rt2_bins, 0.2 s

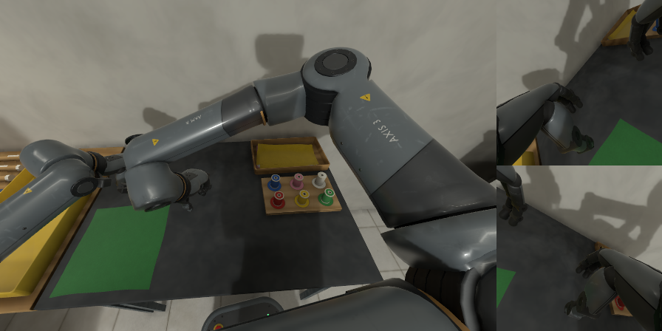R 443 75 94, 0 -1 -100, 88 -48 0, 60, tips 17 9 124, 27 85 124, 6 85 125, -13 40 67. L 530 246 97, -1 0 -100, -88 48 1, 59, tips 17 -9 124, 27 -85 125, 6 -85 124, -13 -40 67. Base. Head -12 48. Camera 128 -16 553, 65 -14 -74, -21 -98 0

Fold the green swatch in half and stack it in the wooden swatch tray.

0 128 128 128 128 128 128 97 128 128 128 128 128 128 128 128 128 128 128 128 128 128 128 128 128 128 98 128 128 128 128 128 128 128 128 128 128 128 128 128 128 151 128 128
